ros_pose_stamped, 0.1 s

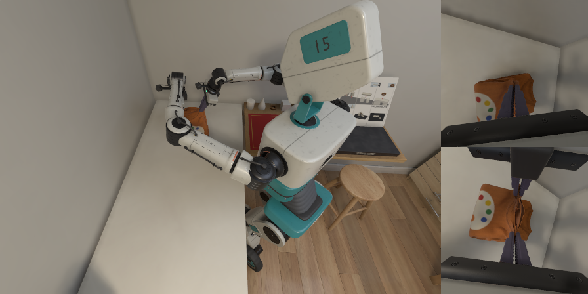R 608 64 940, 41 15 -90, 83 -46 30, 5. L 667 183 941, 31 -5 -95, 85 -43 30, 5. Base. Camera -135 577 1675, 48 -43 -77, -65 -76 1
right_pose: {position: {x: 0.6083, y: 0.0638, z: 0.9400}, orientation: {x: 0.827, y: 0.516, z: 0.218, w: 0.045}}
right_gripper: {position: 0.0048}
left_pose: {position: {x: 0.6665, y: 0.1831, z: 0.9414}, orientation: {x: 0.838, y: 0.521, z: 0.123, w: 0.105}}
left_gripper: {position: 0.0052}
base: {forward: 0.0000, left: 0.0000, turn_left: 0.000}

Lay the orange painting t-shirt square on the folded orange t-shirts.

right_pose: {position: {x: 0.6226, y: 0.0566, z: 0.9252}, orientation: {x: 0.827, y: 0.512, z: 0.226, w: 0.053}}
right_gripper: {position: 0.0000}
left_pose: {position: {x: 0.6809, y: 0.1753, z: 0.9267}, orientation: {x: 0.836, y: 0.520, z: 0.130, w: 0.114}}
left_gripper: {position: 0.0000}
